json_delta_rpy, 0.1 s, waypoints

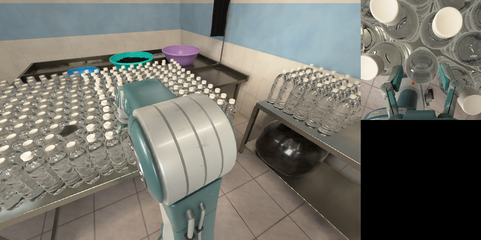R 429 -191 467, 39 -4 -92, -10 -99 0, 51. Base. Head -58 38. Camera -12 81 886, 42 -67 -61, -84 -54 0

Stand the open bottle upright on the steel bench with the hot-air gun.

{"arm": {"position": {"x": 0.0, "y": 0.0, "z": 0.1}, "rotation": {"roll": -0.1, "pitch": -0.1, "yaw": -0.2}, "grip": 0.16}}
